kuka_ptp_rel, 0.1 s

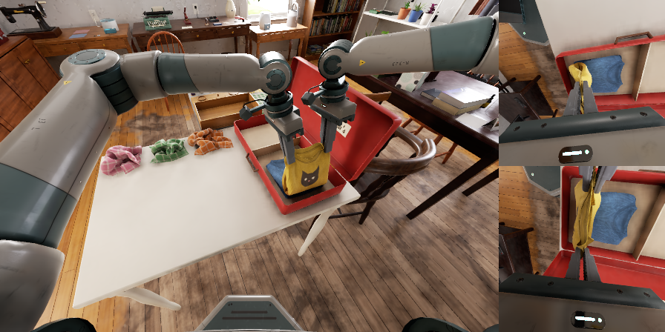R joints 114 36 -118 101 -74 85 -53, 588 -252 171, -10 -17 -98, 92 35 -16, 8. L joints 96 10 -91 97 100 -73 17, 538 -125 171, -5 -28 -96, 93 34 -15, 7. Torso joints 643. Base. Head 0 48. Camera 136 -1 586, 67 0 -75, 0 -100 0

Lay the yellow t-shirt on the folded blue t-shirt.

R: PTP_REL {A1 -1.06, A2 -1.72, A3 -0.34, A4 -2.40, A5 -0.05, A6 0.58, A7 -0.69}
R: GRIP(4.0)
L: PTP_REL {A1 -0.93, A2 0.61, A3 -0.08, A4 -1.33, A5 0.76, A6 0.70, A7 -2.78}
L: GRIP(5.2)
